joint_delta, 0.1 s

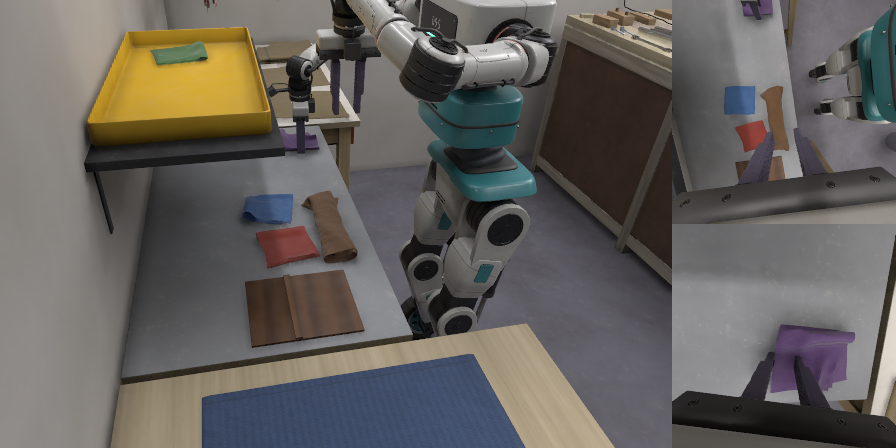R joints 52 61 -75 102 -115 80 -130, 413 -345 15, -1 -9 -100, -14 -99 9, 37. L joints 98 33 -75 111 104 -101 -10, 380 94 313, 0 -7 -100, -100 2 0, 36. Torso joints 403. Base. Camera 657 1172 756, -19 -80 -56, -97 22 1

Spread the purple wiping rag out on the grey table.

R501499497498495504501495 L500499500499500500500500 B500500500
